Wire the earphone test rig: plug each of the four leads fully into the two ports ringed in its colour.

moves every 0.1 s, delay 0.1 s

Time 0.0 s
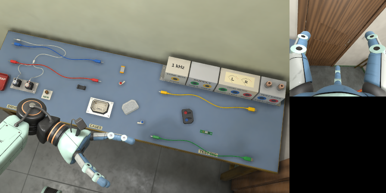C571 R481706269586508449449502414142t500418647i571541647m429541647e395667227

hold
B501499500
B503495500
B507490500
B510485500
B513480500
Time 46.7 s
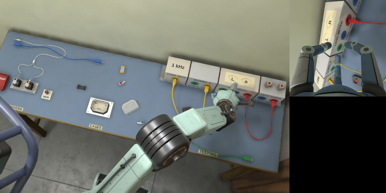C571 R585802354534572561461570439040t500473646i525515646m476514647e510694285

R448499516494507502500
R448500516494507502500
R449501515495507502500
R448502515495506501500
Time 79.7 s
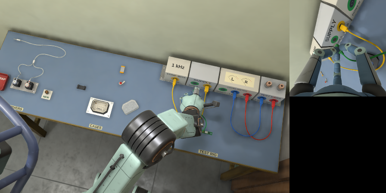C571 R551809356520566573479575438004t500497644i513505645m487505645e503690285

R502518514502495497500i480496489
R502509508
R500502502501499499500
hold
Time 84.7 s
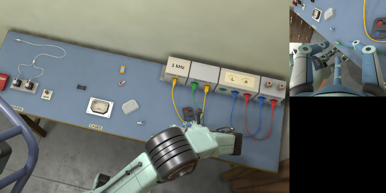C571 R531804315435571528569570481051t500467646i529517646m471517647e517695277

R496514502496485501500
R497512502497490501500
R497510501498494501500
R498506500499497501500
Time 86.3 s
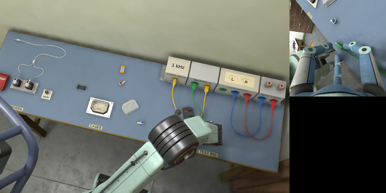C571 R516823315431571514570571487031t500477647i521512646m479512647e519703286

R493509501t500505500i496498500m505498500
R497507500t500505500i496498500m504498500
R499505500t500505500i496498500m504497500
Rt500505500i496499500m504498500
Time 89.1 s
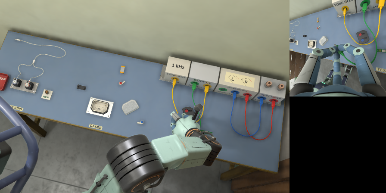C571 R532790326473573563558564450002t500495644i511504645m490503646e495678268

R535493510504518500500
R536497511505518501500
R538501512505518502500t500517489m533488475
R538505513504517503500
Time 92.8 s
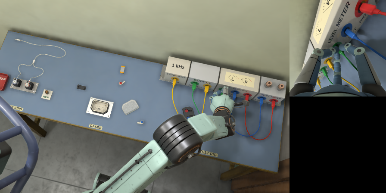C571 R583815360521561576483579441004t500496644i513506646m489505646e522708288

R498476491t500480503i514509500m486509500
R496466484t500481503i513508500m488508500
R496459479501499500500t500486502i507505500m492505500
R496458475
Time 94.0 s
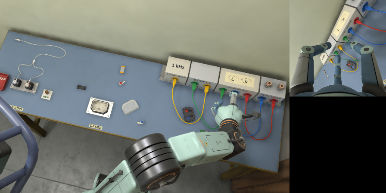C571 R578780338521561577484579441040t500473646i525514646m476514646e505683270

hold
hold
hold
hold
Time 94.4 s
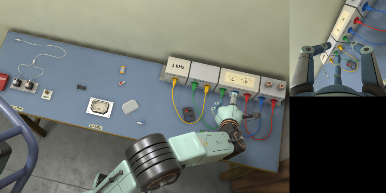C571 R578781338521561577484579441040t500473646i525514646m476514646e505683270

hold
hold
hold
hold
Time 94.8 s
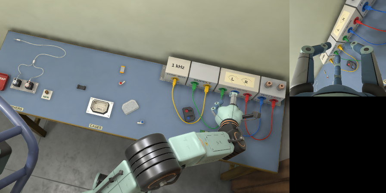C571 R578781338521561577484579441040t500473646i525514646m476514646e505683270

done
